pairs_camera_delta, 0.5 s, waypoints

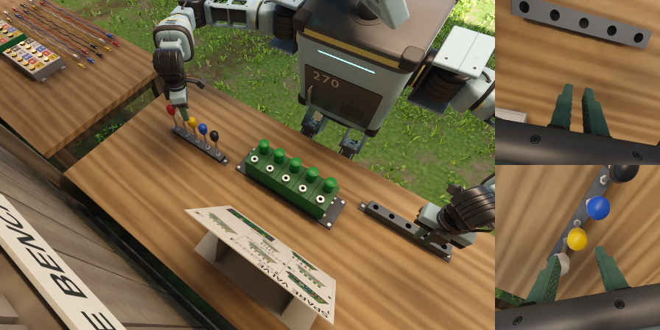R -218 -188 947, 4 52 85, 14 84 -52, 46. L 473 194 724, 2 52 85, 80 50 -33, 14. Base. Camera 904, -3 -52 -85

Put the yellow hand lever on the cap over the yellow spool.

R: position x=+10 y=+32 z=+48 | L: position x=+0 y=+1 z=+0
